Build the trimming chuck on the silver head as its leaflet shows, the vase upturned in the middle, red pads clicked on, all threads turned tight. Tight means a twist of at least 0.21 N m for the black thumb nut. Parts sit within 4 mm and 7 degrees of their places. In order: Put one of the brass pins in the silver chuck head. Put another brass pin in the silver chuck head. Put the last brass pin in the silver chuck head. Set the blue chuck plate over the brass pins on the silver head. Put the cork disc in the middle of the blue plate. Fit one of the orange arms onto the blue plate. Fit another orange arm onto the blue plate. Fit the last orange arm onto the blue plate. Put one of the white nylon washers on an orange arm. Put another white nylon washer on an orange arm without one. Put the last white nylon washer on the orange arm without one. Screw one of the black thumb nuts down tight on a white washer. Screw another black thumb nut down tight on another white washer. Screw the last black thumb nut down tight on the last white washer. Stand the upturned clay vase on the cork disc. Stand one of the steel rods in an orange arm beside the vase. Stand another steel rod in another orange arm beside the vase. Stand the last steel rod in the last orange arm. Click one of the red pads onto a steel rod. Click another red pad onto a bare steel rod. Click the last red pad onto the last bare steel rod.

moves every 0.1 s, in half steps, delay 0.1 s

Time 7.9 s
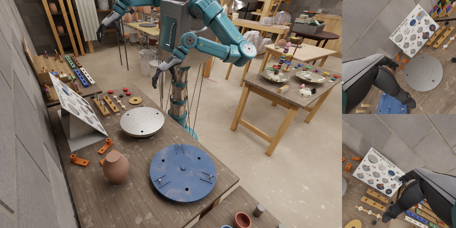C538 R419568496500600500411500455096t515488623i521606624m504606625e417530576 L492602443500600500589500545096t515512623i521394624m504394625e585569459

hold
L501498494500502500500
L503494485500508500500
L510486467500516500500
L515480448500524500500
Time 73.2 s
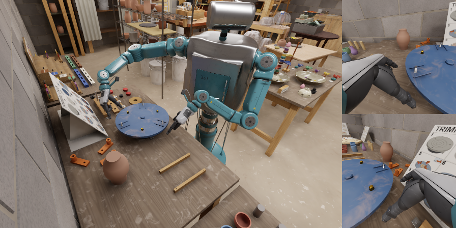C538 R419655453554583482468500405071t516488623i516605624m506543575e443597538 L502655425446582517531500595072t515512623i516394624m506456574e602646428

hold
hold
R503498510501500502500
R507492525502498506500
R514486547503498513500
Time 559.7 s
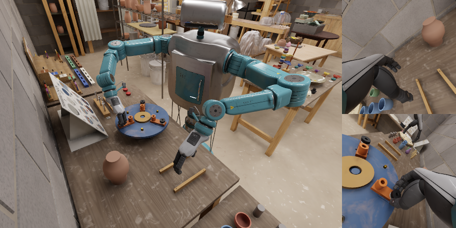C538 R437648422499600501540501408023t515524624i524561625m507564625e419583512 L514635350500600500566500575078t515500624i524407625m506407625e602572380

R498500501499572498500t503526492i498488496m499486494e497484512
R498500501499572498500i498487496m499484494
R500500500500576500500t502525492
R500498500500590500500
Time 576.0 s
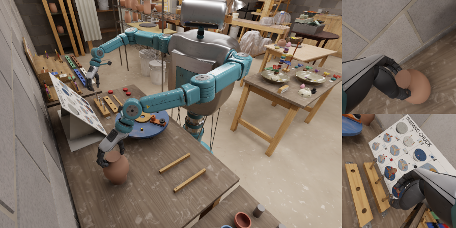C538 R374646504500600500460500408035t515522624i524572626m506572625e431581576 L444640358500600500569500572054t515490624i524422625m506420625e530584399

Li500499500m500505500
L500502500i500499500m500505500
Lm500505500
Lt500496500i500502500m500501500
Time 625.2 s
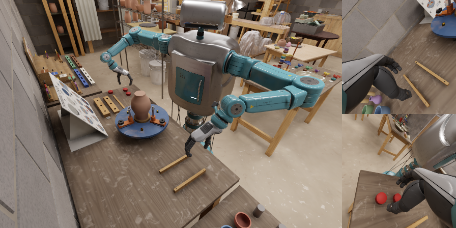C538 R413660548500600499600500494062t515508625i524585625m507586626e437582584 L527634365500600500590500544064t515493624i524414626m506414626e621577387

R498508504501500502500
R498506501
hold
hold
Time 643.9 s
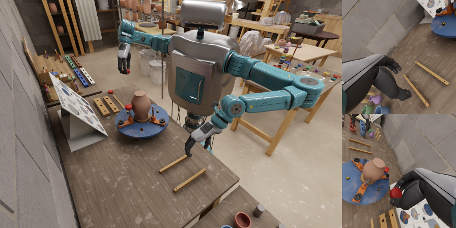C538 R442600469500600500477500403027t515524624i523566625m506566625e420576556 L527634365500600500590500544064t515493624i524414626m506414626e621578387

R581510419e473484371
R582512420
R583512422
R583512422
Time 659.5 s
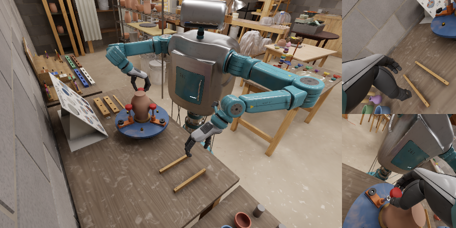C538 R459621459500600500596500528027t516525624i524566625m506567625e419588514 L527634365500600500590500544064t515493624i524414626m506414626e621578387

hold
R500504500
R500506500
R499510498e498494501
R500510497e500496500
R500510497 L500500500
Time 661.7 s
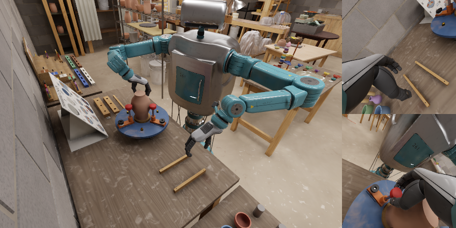C538 R459630458500600500596500528026t516524624i524566625m506566625e419592515 L527634366500600500590500544064t515493624i524414626m506414626e621577387

R497524500
R497500500
hold
hold
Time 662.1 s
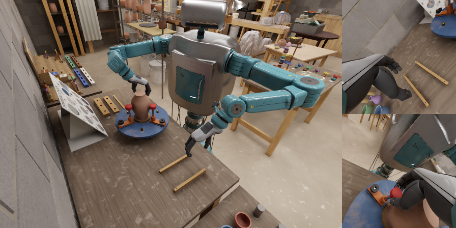C538 R459629458500600500596500528027t516524624i524565625m506566625e419592514 L527635366500600500590500544064t515493624i524414626m506414626e621578387

hold
hold
hold
Rt502521495i499492498m500490497
Rt500504500i500499500m500498500
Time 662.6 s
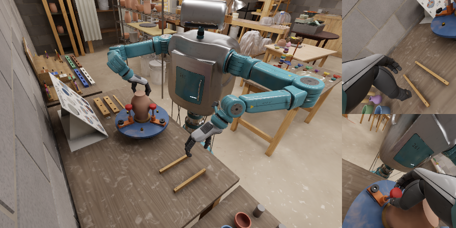C538 R459629458500600500596500528028t516523624i524566625m506566625e419592514 L527634365500600500590500544064t515493624i524414626m506414626e621578387

Rt500499500i500501500m500501500
Rt500499500i500501500m500501500
Rt500499500i500502500m500502500
Rt500498500i500502500m500502500
Rt500494499i500508500m500508500
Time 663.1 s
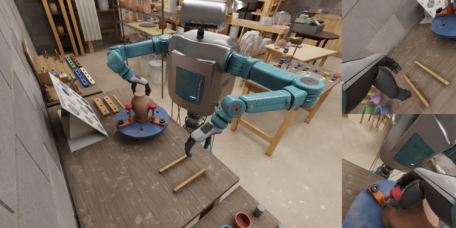C538 R459630458500600500596500528033t516521625i524568625m506569625e419592514 L527634365500600500590500544064t515493624i524414626m506414626e621578387

Rt500493500i499510501m500511500
Rt500495500i499508500m500508500
Rt500498500m500503500
Ri500501500
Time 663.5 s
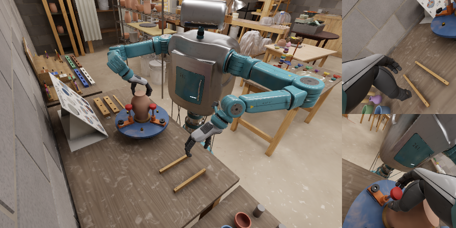C538 R459630458500600500596500528048t515515624i524578625m506579625e419592514 L527634365500600500590500544064t515493624i524414626m506414626e621578387

hold
hold
hold
hold
R500494500t500496500i500505500m500504500
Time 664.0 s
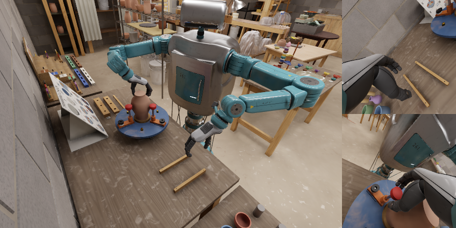C538 R459630458500600500596500528048t515515624i524578625m506579625e419592514 L527634365500600500590500544064t515493624i524414626m506414626e621578387

R501488502t500490500i500510500m500510500
R499476506t500485500i500515500m500515500
R497468512
R494468528
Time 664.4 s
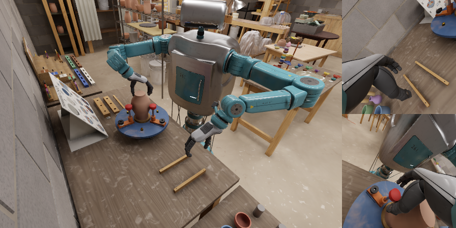C538 R459625459500600500596500528076t515502624i524592626m506592625e418590515 L527634365500600500590500544064t515493624i524414626m506414626e621578387

R491478547
R487492571
R484506586
R482516593
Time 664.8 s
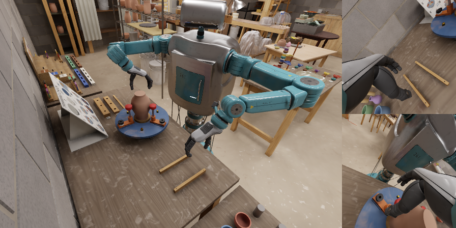C538 R456623473500600500596500528080t515499624i524594626m506594625e417589529 L527634365500600500590500544064t515493624i524414626m506414626e621578387

R485518594e504490602
R486516585
R488512573
R491510553
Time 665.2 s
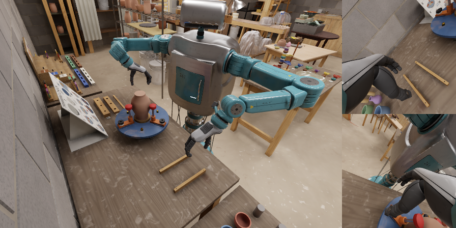C538 R453626491500600500596500528080t515499624i524594626m506594625e418587549 L527634365500600500590500544064t515493624i524414626m506414626e621578387

R495506532
R496502514
R498500504
hold
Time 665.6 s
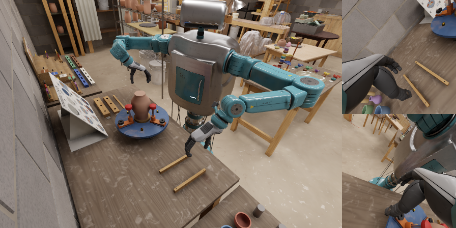C538 R452627495500600500596500528080t515499624i524594626m506594625e420586553 L527634365500600500590500544064t515493624i524414626m506414626e621578387

hold
hold
hold
hold
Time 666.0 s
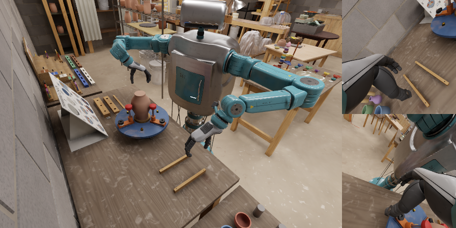C538 R452627495500600500596500528080t515499624i524594626m506594625e420587553 L527634365500600500590500544064t515493624i524414626m506414626e621578387

hold
hold
hold
hold
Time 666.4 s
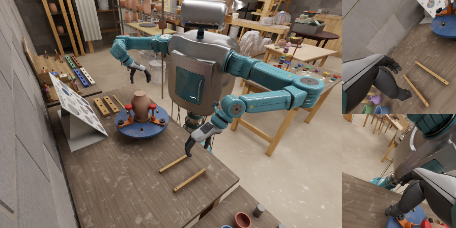C538 R452627495500600500596500528080t515499624i524594626m506594625e420587553 L527634365500600500590500544064t515493624i524414626m506414626e621578387

done
